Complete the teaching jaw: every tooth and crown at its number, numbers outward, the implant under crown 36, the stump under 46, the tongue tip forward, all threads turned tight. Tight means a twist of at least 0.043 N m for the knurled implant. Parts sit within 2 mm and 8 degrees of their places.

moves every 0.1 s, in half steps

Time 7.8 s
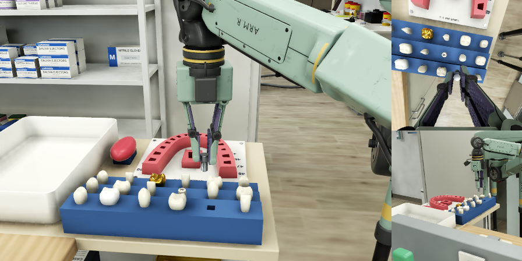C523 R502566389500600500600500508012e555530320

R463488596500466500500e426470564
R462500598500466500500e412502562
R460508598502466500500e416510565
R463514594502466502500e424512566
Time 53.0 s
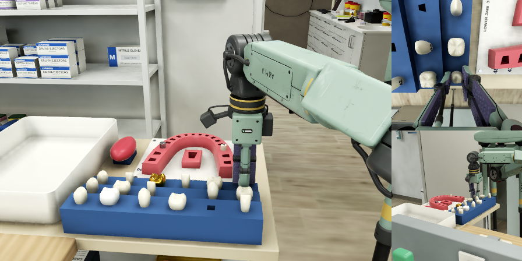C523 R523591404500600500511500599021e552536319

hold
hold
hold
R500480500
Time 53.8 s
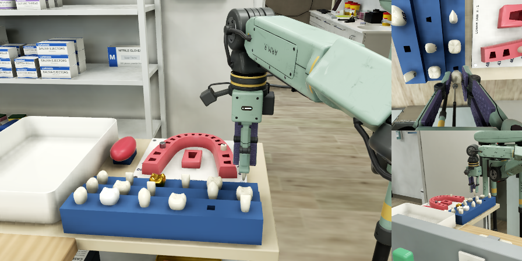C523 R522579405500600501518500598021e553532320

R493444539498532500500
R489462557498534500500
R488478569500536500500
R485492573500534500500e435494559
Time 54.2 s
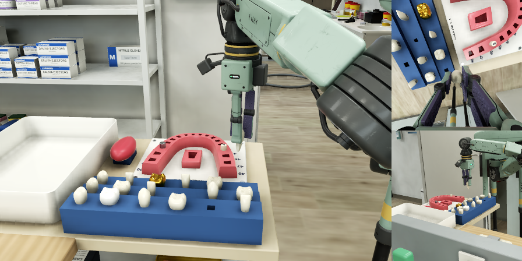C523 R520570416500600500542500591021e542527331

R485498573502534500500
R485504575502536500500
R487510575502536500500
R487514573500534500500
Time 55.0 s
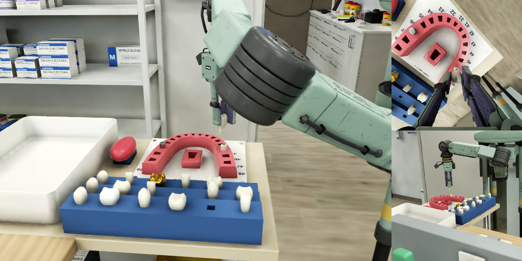C523 R515574446500600499580500560021e519529360

R489532557502532500500
R493532539502530500500
R496530520502526502500
R497520506502514502500
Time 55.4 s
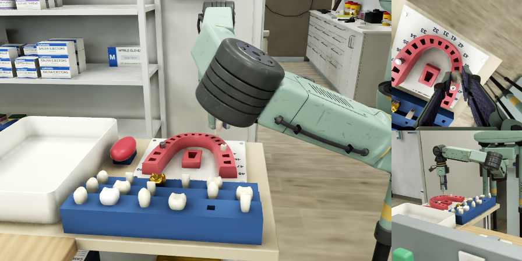C523 R513581457500600500593500537021e514533368

hold
hold
hold
R502512500
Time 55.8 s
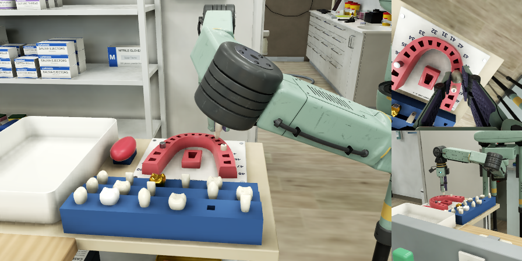C523 R513582457500600500593500536021e514534368

R504524502
R502528502
R502526500
R500520500
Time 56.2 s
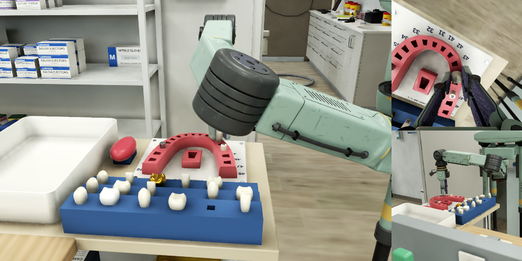C523 R513588458500600500593500536021e513536368

R500512500
R500506500
hold
hold
R500504500500500500510
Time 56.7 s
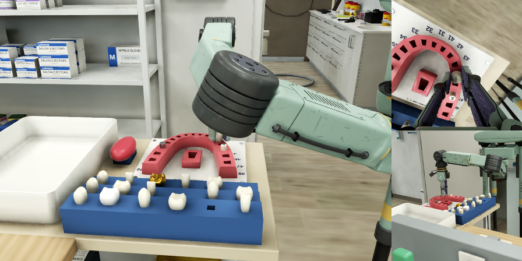C523 R513589457500600500593500536021e513537368

hold
hold
hold
hold
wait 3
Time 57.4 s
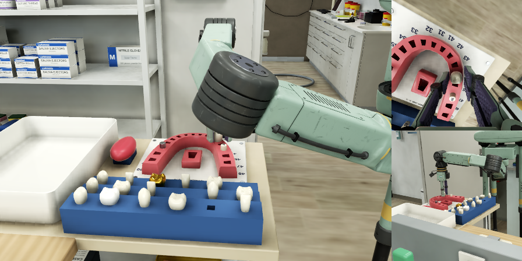C523 R513589458500600500593500536031e512537367

R500478500
R496454496500496500503
R484438482500484500500
R468432464500476500500
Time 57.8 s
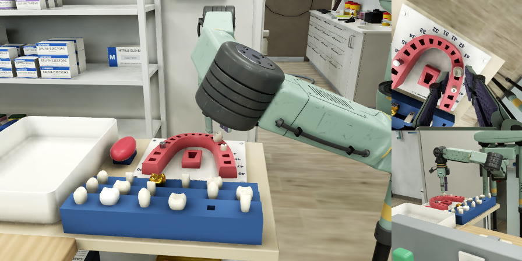C523 R512581456500600500591500541034e515533366

R450442446500472500500
R439462433498472498500e519498454
R432478426498472498500
R432488426500472500500
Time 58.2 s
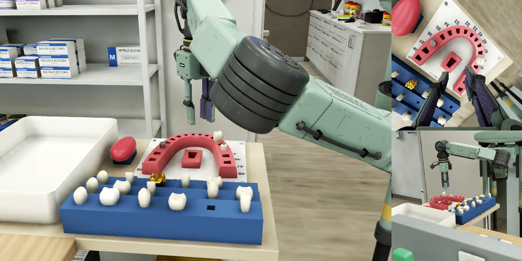C523 R499571442501600500581499559034e519531357

R431492421500472502500
R431496421500472502500
R428500423498472500500
R428502423498472500500
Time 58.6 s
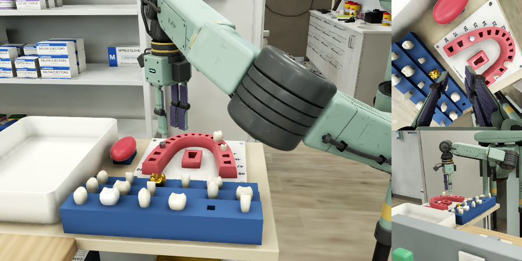C523 R484570425501600500566499575034e524532347

R430502423500472502500
R432504424500472502500
R430508423498470502500
R430510425498472500500
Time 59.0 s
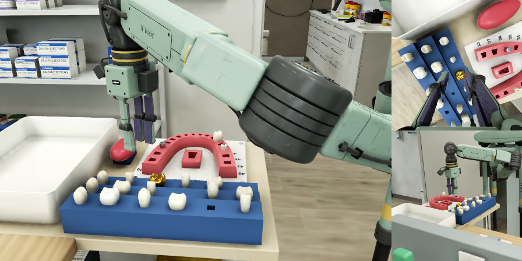C523 R469571408500600500548500588034e526534343

R430512423500472500500
R434514426500472502500
R438518430498472502500
R444522441498472502500
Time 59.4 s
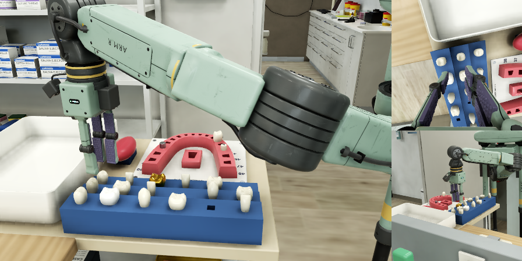C523 R455574394501600501531499595034e525536342

R460524459500472502500
R475524475500474502500
R489516489498484502500
hold
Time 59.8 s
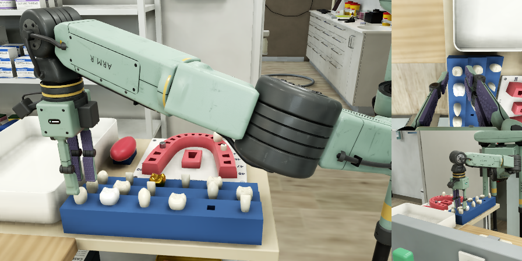C523 R448579385500600500511500599034e524538342

R500500502
hold
R500502502
R500512502
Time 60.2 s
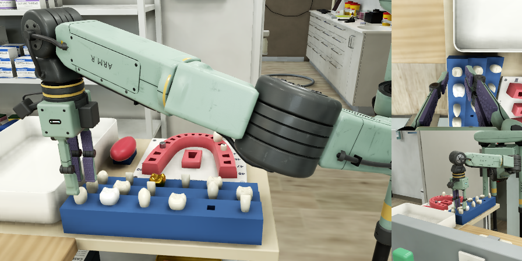C523 R448579385500600500511500599034e524538342

R500520502
R498524502
R498524502
R500518500
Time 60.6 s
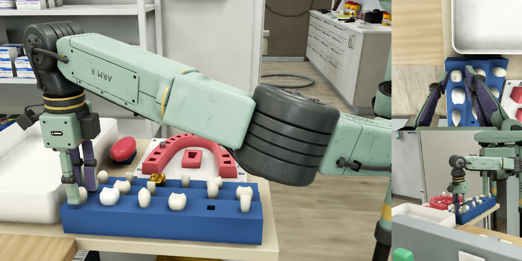C523 R447584386500600500511500599034e524540342

R500510500
R500504500
R500502500
R500500500502500500482
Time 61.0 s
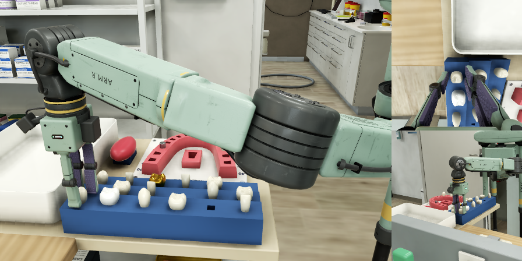C523 R448585386500600500511500599034e524541341

R500500500
hold
hold
hold
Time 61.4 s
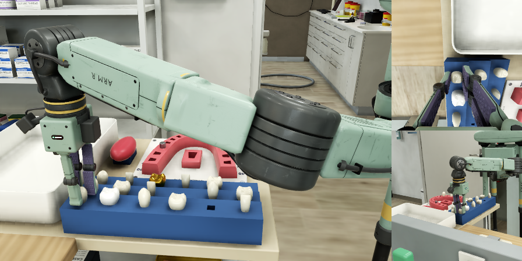C523 R448585386500600500511500599023e524541341

hold
hold
hold
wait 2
R500480500
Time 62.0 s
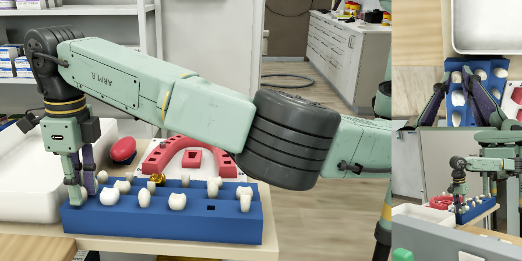C523 R448585386500600500511500599022e524541341

R500456500
R504430504498504500500
R511420511498512500500
R533428532500522500500
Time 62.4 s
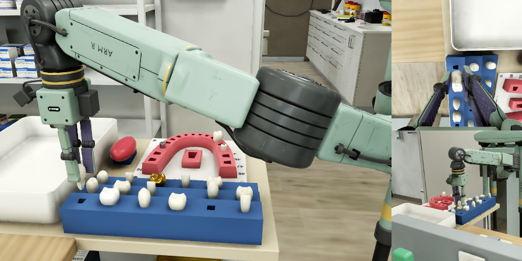C523 R448574386500600500514500599022e524535344

R554452551500528500500
R565472564500532500500
R569486568500532498500
R572494571500532498500
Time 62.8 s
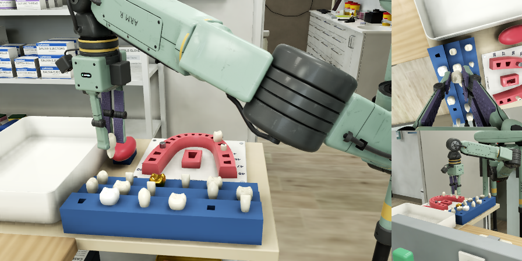C523 R460565398499600500535500594022e527531344

R572498571500532498500e498502502
R570502571500532498500
R572508573500534498500
R570508571500532498500
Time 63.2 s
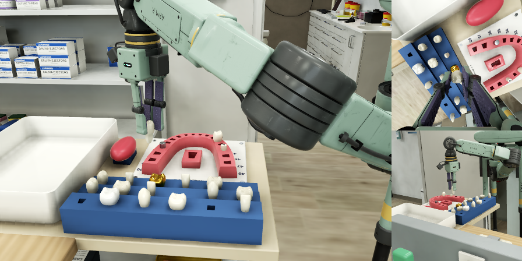C523 R478565415499600499559501581022e527530345

R570510571502532498500
R570512571502532498500
R572514571500534498500
R572518571500534498500
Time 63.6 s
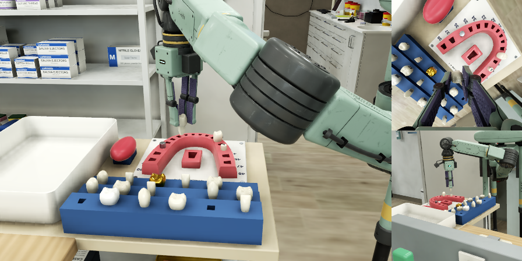C523 R493567431500600499577501563022e524530350

R568520570502532498500
R569526568502532498500
R565530564500532500500
R556538555500532500500
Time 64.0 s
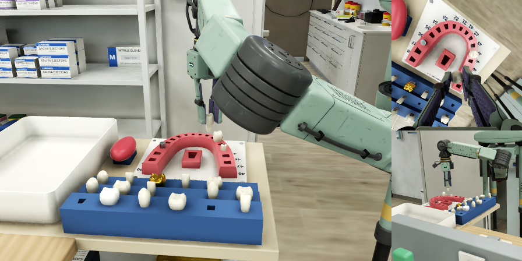C523 R508573446500600499591501542022e519531358

R542542541502532498500
R523542525502528498500
R509536511500522500500
R504520502500514500500
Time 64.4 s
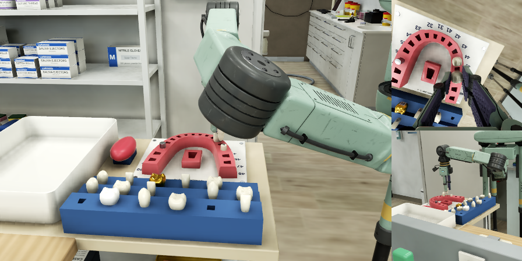C523 R514581452500600500597500522022e515535363

hold
hold
R498500500
R498502500
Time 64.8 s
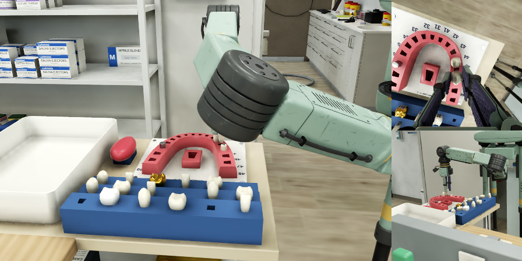C523 R515582452500600500598500520022e514536363

R498512502
R498522502
R498528500
R500528500
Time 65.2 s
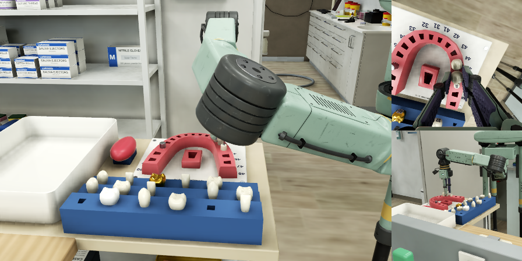C523 R514586452500600500598500520022e514538363

R498520500
R498512500
hold
R498504500
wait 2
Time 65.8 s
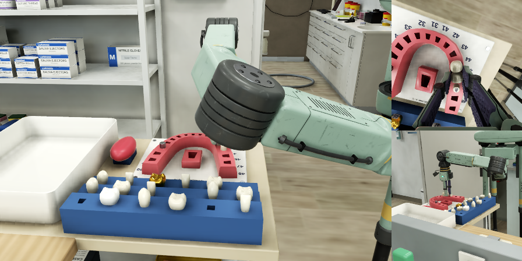C523 R514589452500600500598500520022e513539362

R498504500500498500511
hold
hold
hold
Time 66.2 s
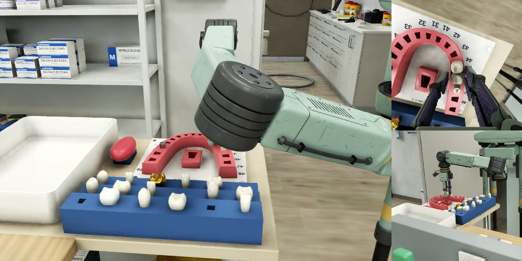C523 R514589452500600500598500521033e513539362

hold
hold
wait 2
R500480500
R498458498500494500506
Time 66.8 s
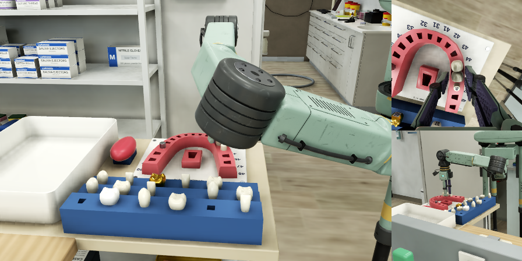C523 R514586452500600500598500521033e514538362

R493448489500482500500
R484448478500470500500e516476484
R472460464500464500500
R465474456500464500500
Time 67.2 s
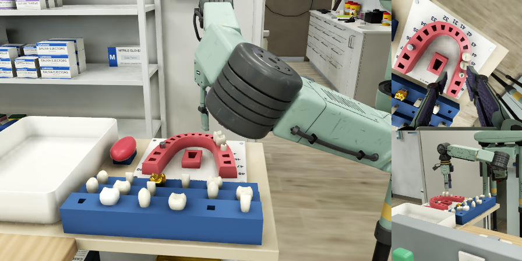C523 R509576446500600500590500543039e517533359

R459486451500464500500
R460492449500464500500
R458498447498464500500
R458502449498466500500
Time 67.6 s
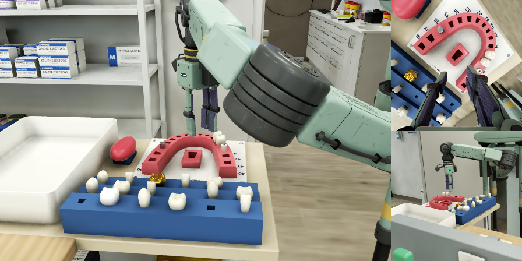C523 R500575435500600500575500566039e522532350

R460504449500464500500
R460506449500464502500
R460510449498466502500
R460510449500464500500
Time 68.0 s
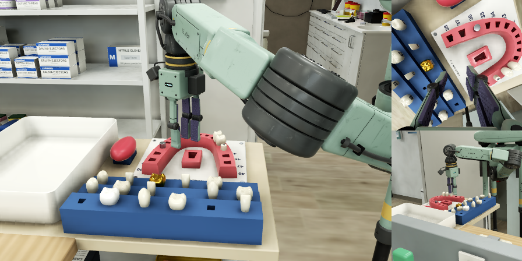C523 R491577423500600500555500584039e527532343

R460512449500464500500
R462516449500466500500
R461518453500466500500
R463524453500464500500
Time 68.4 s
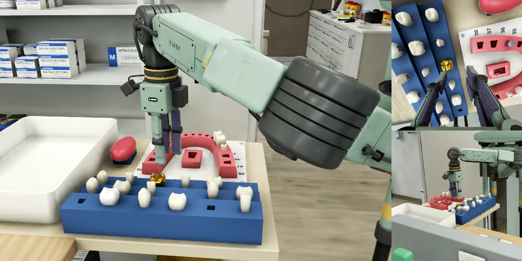C523 R484580414501600501533499594039e531533338

R472528464498464502500
R482528480498466502500
R493518491500480500500
R498506498500494500500
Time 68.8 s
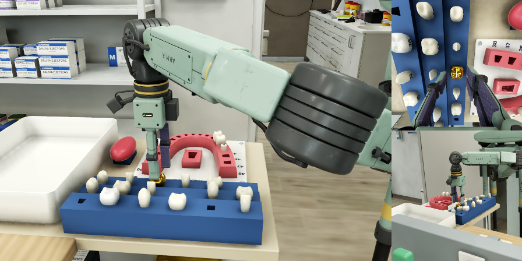C523 R479585408501600500511500599039e532534336

R500500500
hold
hold
hold
R500514502
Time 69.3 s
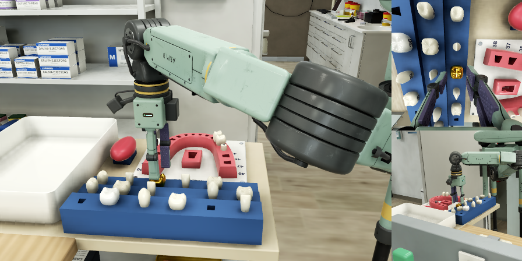C523 R479585408500600500511500599039e532534336

R500526504
R500520502
hold
R500500502
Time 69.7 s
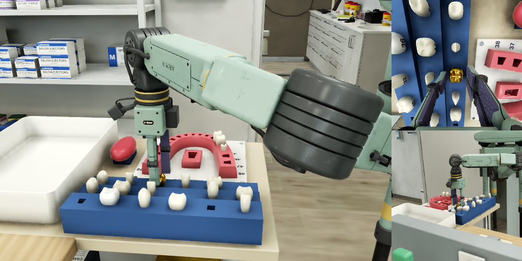C523 R479589409500600500511500599039e531535336

R501502506
R501502506
R501500506
R500502504
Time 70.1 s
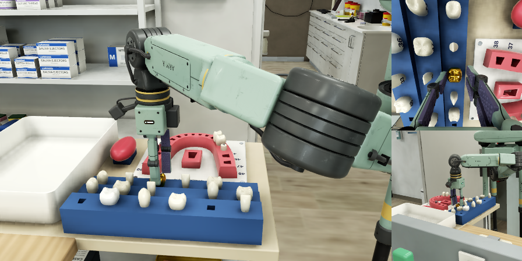C523 R480589410500600500511500599039e531535336

R500508502
R500512500
R500512500
hold
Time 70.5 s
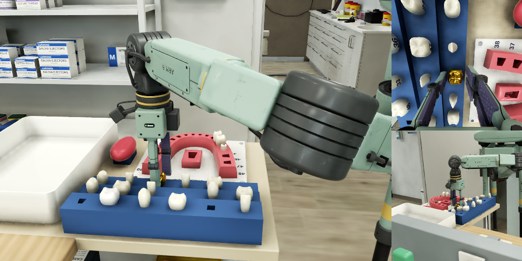C523 R479591410500600500511500599039e530536336

hold
R500500500500500500482
hold
hold
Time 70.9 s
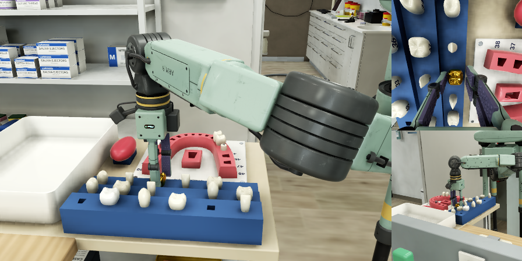C523 R479591410500600500511500599035e530536336

hold
hold
hold
hold
